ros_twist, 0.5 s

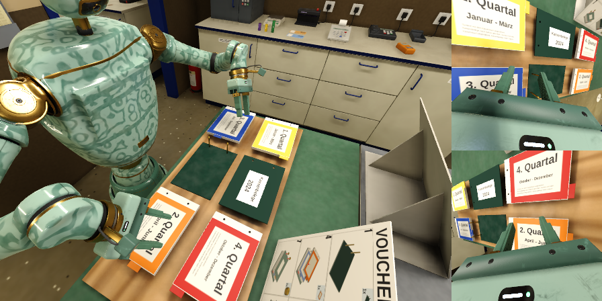R 490 -289 147, 36 44 -82, 18 -90 -40, 50. L 490 209 149, 37 -43 -83, -16 -90 40, 50. Base. Camera 702 -407 609, -29 63 -72, 90 43 2

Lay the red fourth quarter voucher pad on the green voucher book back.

right_twist: {linear: {x: 0.081, y: -0.036, z: -0.022}, angular: {x: 0.04, y: 0.09, z: -0.01}}
right_gripper: {position: 0.050}
left_twist: {linear: {x: 0.073, y: -0.214, z: -0.028}, angular: {x: -0.05, y: 0.09, z: -0.04}}
left_gripper: {position: 0.050}
cmd_vel: {linear: {x: 0.000, y: 0.000}, angular: {z: 0.000}}
